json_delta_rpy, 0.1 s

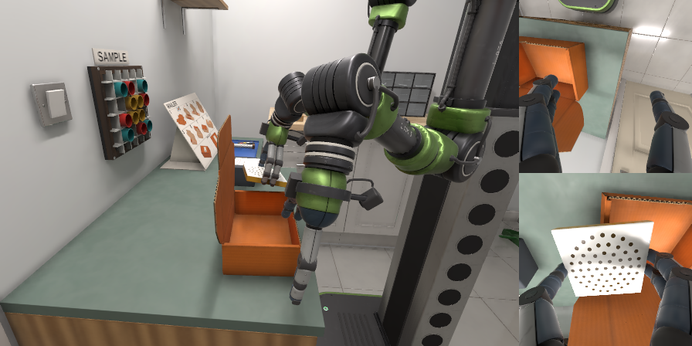R 436 51 955, 24 13 -96, -23 97 8, 104, tips 0 -61 146, 12 61 146, -12 60 147. L 374 409 980, 18 -25 -95, -1 97 -25, 126, tips 0 75 145, 12 -74 146, -12 -74 147. Base. Camera 415 756 1240, 5 -93 -38, -100 -6 3

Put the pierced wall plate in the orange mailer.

{"right": {"position": {"x": 0.5, "y": 22.4, "z": -3.2}, "rotation": {"roll": 0.3, "pitch": 0.6, "yaw": -0.4}, "grip": 0.71}}
